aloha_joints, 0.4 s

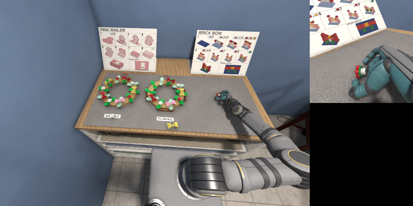R joints 90 80 64 98 -54 -2 41, 563 -231 866, 60 60 -53, 70 -71 0, 29, tips 13 11 91, 13 68 91, 5 37 62. Torso joints 541. Base. Camera 12 162 1503, 58 3 -81, 6 -100 0
[1.574, 1.404, 1.118, 1.714, -0.941, -0.036, 0.712, 0.36, 0.013, 0.011, 0.091, 0.013, 0.068, 0.091, 0.005, 0.037, 0.062, 0.541, 0.000, 0.000, 0.000]

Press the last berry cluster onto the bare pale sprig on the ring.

[1.627, 1.410, 1.160, 1.732, -0.952, 0.011, 0.701, 0.36, 0.013, 0.011, 0.091, 0.013, 0.068, 0.091, 0.005, 0.037, 0.062, 0.541, 0.000, 0.000, 0.000]
